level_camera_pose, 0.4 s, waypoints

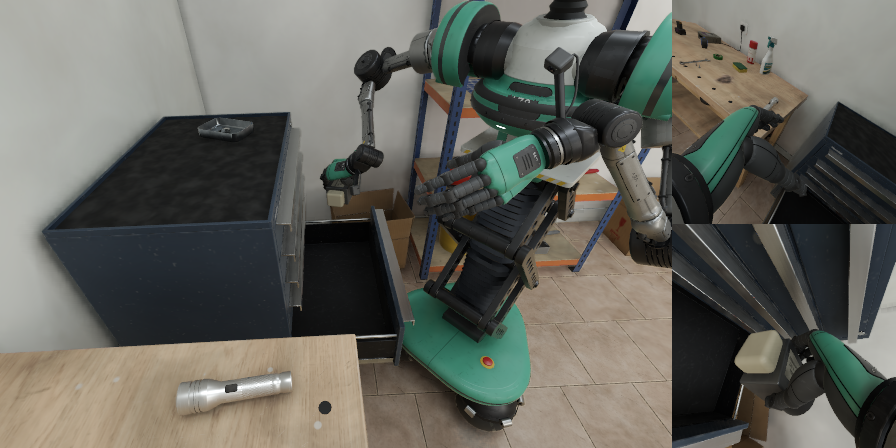R 1 579 976, 10 86 51, -96 -5 28, 73, tips 15 2 125, 21 93 127, 4 87 126, -12 89 122, -27 91 108. L 157 258 462, -68 53 50, 60 1 80, 96, tips 15 12 123, 21 -106 124, 4 -106 125, -13 -107 122, -28 -104 102. Camera 1373, -1 60 80, 100 2 0
R500645494510586551404495528073t500500500i500500500m500500500r500500500l500500500 L539565365432553550560501580096t500500500i500500500m500500500r500500500l500500500

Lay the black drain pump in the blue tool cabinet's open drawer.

R500657494510586551404495528057t497531498i501494501m500486498r500495500 L539577365432553550560501580096
